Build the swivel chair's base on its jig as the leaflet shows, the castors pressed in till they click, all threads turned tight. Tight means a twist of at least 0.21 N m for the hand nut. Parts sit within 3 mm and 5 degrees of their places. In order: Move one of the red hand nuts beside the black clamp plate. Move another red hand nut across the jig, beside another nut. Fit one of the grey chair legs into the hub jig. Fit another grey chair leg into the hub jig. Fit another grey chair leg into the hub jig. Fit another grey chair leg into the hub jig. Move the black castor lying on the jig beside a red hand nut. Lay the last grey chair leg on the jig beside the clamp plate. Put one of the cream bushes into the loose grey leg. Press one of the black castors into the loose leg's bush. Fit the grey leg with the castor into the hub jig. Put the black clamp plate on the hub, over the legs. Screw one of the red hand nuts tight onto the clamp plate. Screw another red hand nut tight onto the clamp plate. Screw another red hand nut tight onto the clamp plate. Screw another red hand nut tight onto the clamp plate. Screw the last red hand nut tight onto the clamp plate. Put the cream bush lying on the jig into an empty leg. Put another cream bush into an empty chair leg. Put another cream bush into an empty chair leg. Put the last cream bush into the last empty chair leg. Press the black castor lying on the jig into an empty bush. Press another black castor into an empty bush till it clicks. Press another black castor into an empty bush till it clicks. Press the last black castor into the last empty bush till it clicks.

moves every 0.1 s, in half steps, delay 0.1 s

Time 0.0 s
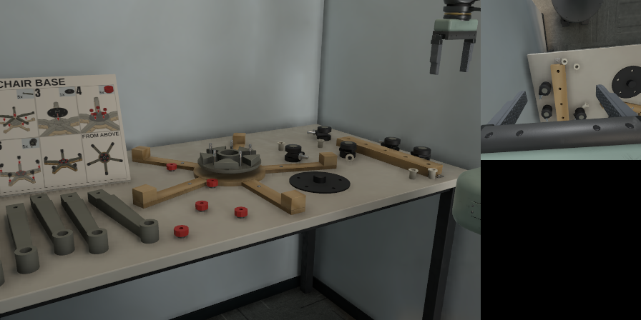C518 R636537549500600500414500449110e645435470

hold
B500500505
B500500516
B500500532
B500500547
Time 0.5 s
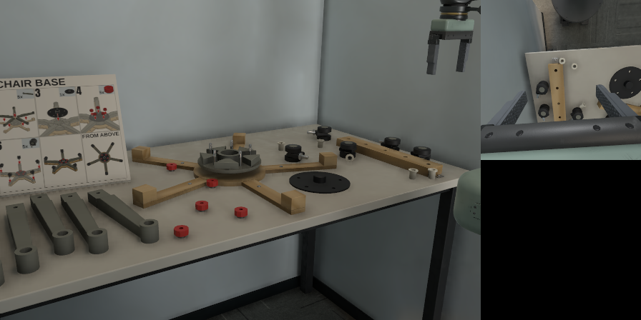C518 R631537548500600500416500445110e643435470

B500500558
B500500565
B500500568
B500500567
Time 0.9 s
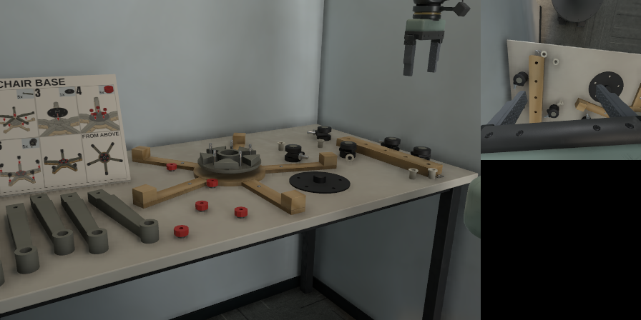C518 R610537542500600500429500430110e637435467

B500500561
B500500552
B500500541
B500500526
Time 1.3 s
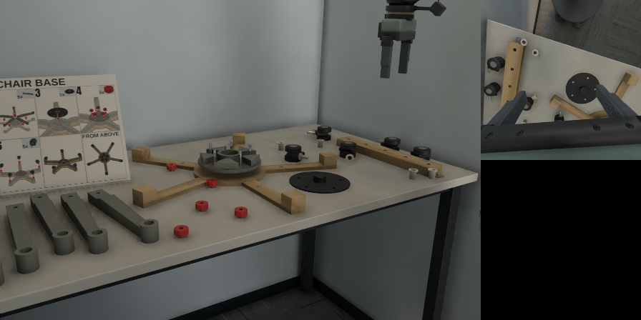C518 R594537534500600500440500420110e633435464

B500500510
hold
hold
R500504500 B500500501
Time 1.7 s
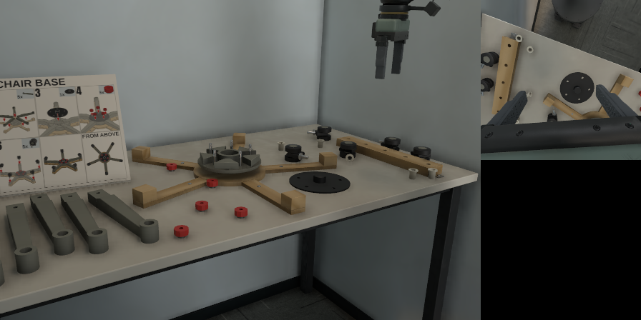C518 R591537532500600500443500418110e632435463

R500512500e500512500
R500526500e500528500
R500538500e500538500
R500546500e499542503
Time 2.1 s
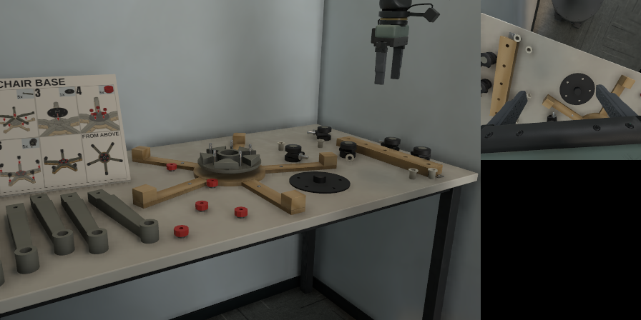C518 R591543532500600500443500418110e632441463

R500548500e497542503
R500544500e498540501
R500540500e500540500
R500540500e500540500
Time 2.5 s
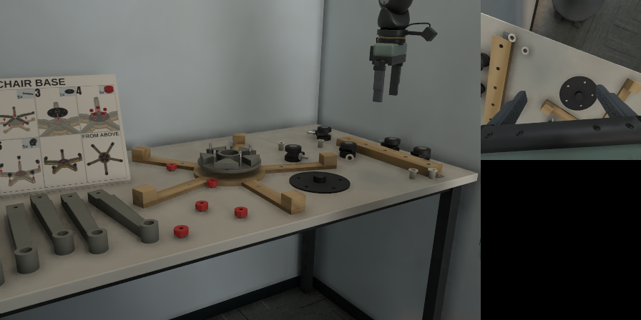C518 R591552531500600500443500418110e631447464

R500540500e500540500
R500538500e500540500
R500540500e500540500
R500540500e500540500
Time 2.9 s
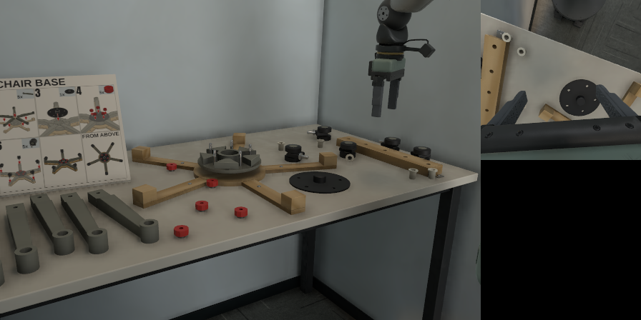C518 R591562532500600500443500418110e631459464

R500540500e500540500
R500538500e500540500
R500538500e502540499
R500532500e503540497
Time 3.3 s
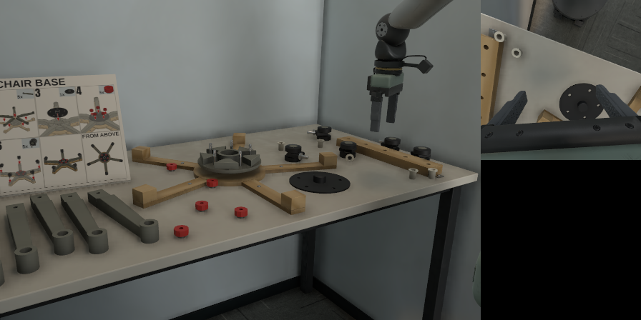C518 R591571531500600500443500418110e631468464

R500520500e502530495
Re501514497
hold
hold
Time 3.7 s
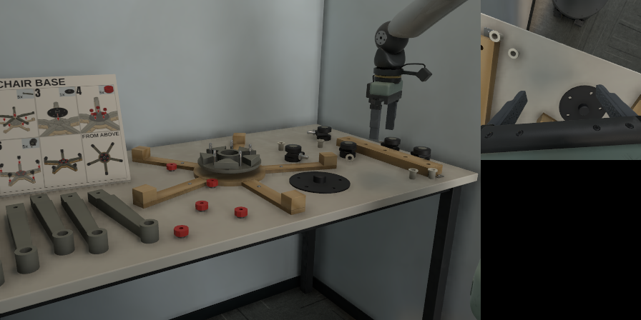C518 R591573532500600500443500418110e632472463

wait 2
E496497
E476482
E446458
E418436
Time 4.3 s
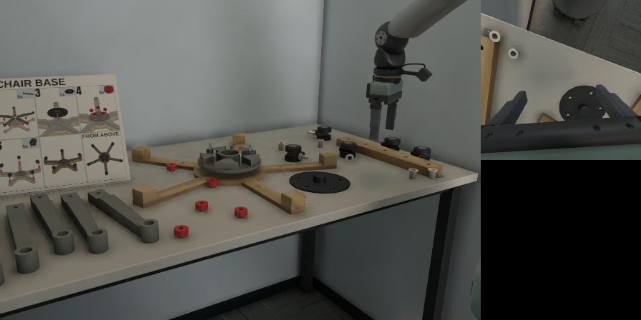C518 R591574531500600500443500418110e632472463

E405426
E413432
E440454
hold
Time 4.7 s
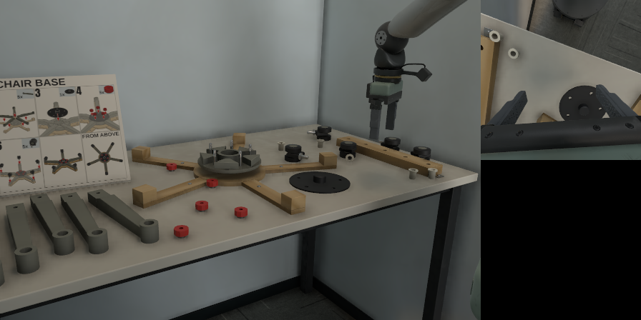C518 R591574531500600500443500418110e632472463

hold
hold
hold
hold
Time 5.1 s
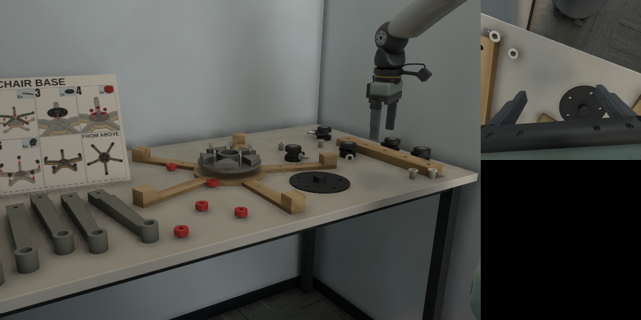C518 R591574531500600500443500418110e632472463

hold
R482502500500494500500
R459504498501484498460
R430506497504472498460
R408508496506464500460
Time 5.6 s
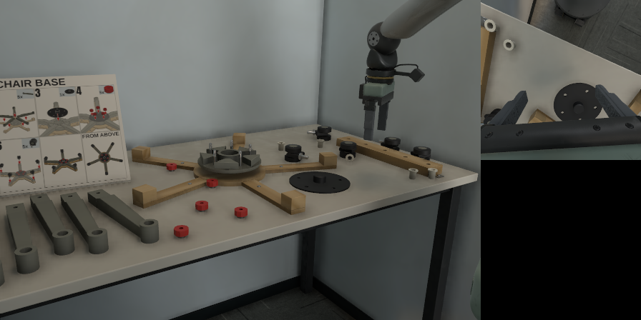C518 R582574531501600501453502412077e628473465

R391512494504458498476
R382512495504454498500
R379512495504454498500
R382510495505454497500
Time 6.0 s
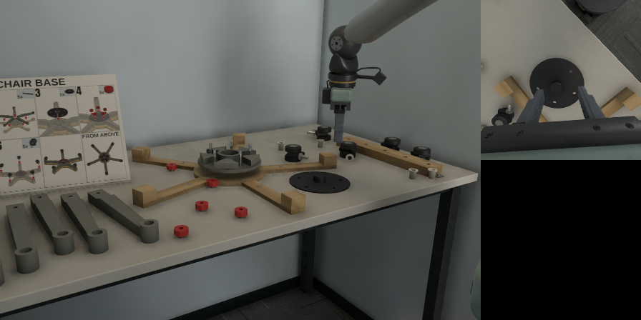C518 R557577530501600505485505401053e616478472

R382512495505454497500
R382512495505454497500
R381512496505454497500
R379512495504454495500
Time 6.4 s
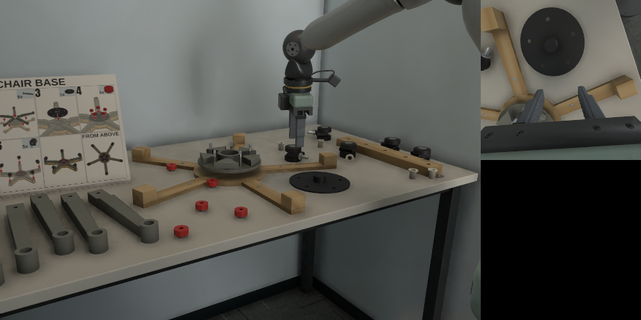C518 R530579529502600509522509403053e600488478

R381512493504454495500
R382512495504454495500
R385510495504454495500
R391512497505458494500
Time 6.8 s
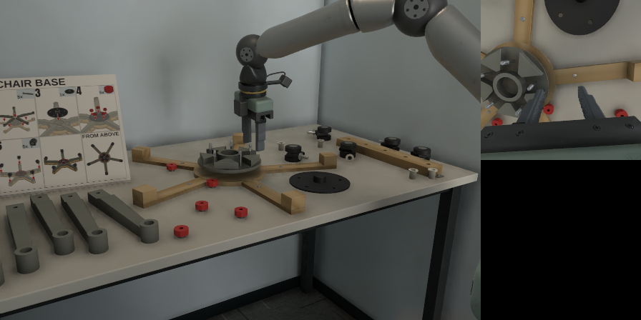C518 R504582528503599512555509417053e582505483

R402510496504464495500
R419508498503470497500
R446504501504478498500
R467504498503486500500
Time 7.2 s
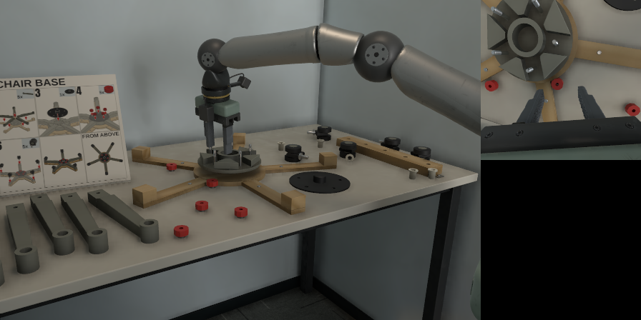C518 R487583527503599515572508431053e570522483

R486500501
hold
hold
hold
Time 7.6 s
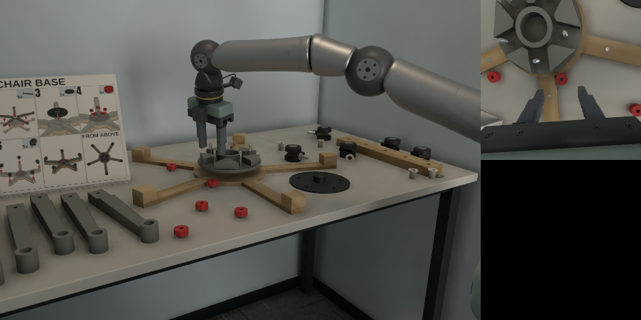C518 R485583527503599516575509434053e566529482

R499512502
R500528503497500503500
R500548506495500503500
R500560506493500505500
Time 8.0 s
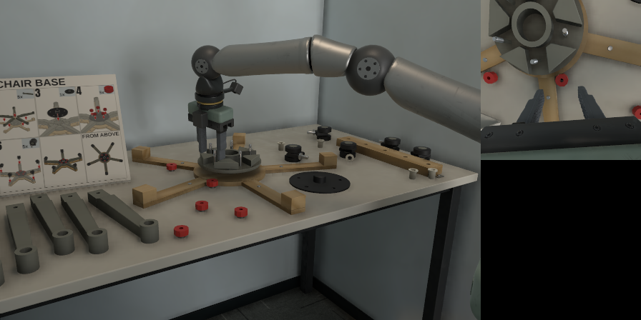C518 R485589528501599514574509434053e567529484

R499566504495500506500
R500558506496500505500
R499546504
R499536502
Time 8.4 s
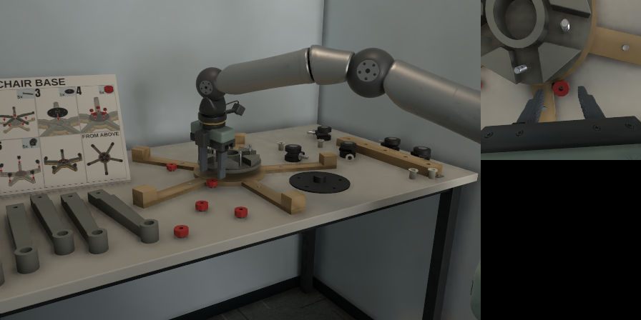C518 R484602529499599511574508434053e567531487

R502522501
R500514500
R500508500
R500502500
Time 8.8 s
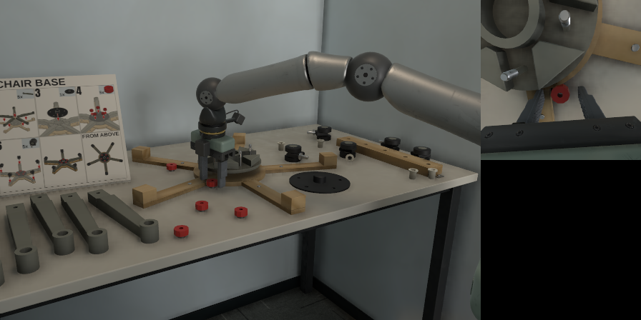C518 R484606529498599511574509434053e567532487

hold
R500500500500500500460
R500500500500500500460
R500500500500500500464
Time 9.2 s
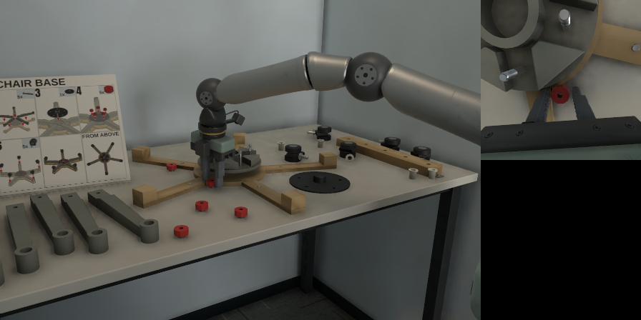C518 R484606529498599511574509434028e567532487

hold
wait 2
R500490500
R500476500
R500458500
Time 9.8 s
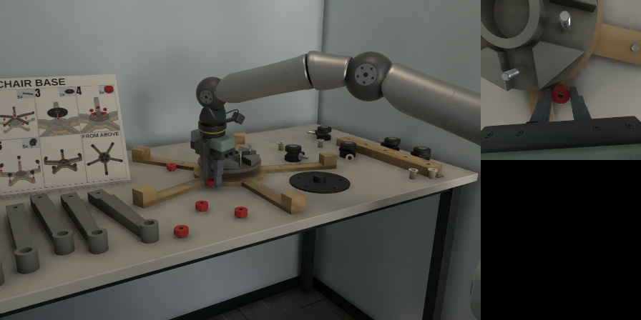C518 R484603529498599511574509434028e567532487

R500444500
R500436500
R504438501
R518454500498504499500
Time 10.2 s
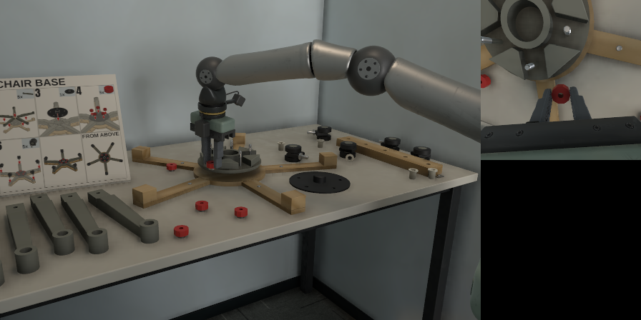C518 R485590529498599511574509434028e568528486

R538472502498508499500
R565498502497512497500
R589516501494516498500
R605528502494520495500
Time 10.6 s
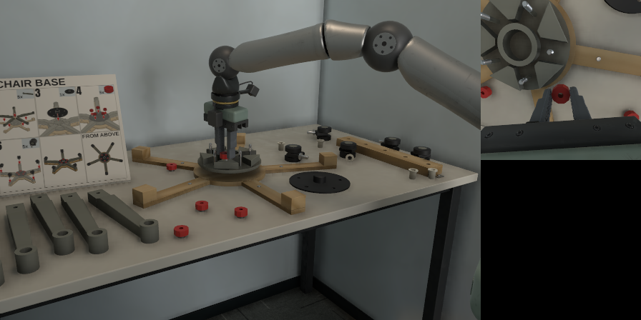C518 R498589529500600509568506427028e579512487

R612532503494522495500
R605536502494520495500
R591536503495516496500
R562536502498512496500
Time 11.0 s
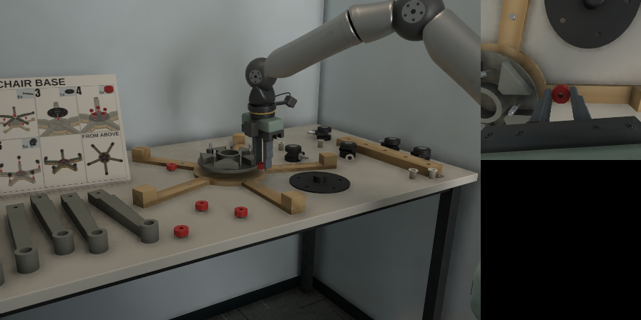C518 R521597530505600505557501418028e590500488

R536532502498508496500
R514532499
R503530500
R500522500
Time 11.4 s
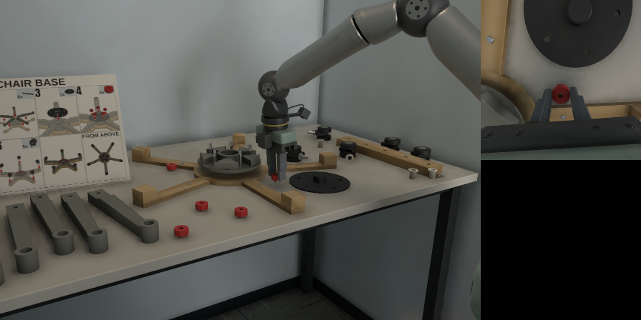C518 R526604530507600504554500416028e591501489

R500514500
R500506500
hold
hold
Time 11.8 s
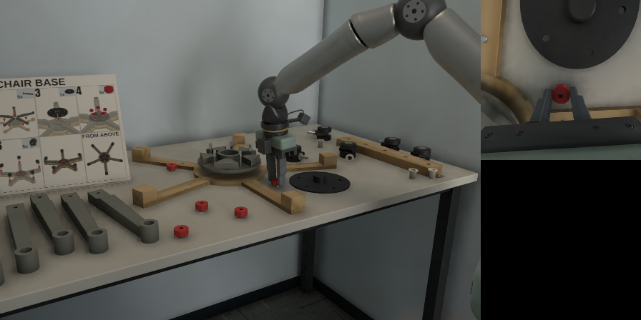C518 R526606530507600504554500416028e590502489

R500500500500500500521
hold
hold
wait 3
R500490500
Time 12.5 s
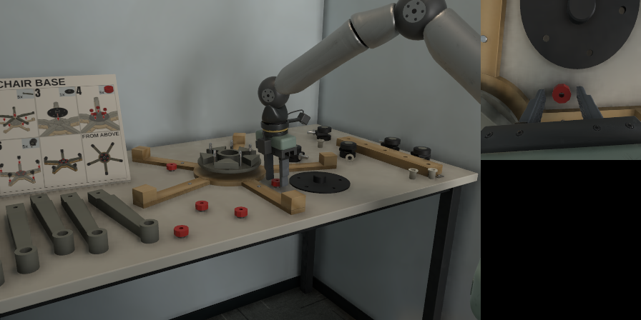C518 R526606530507600504554500416049e590502489

R497476500502498501500
R485452505503488505500
R472432510505476507504
R452422519511460509500
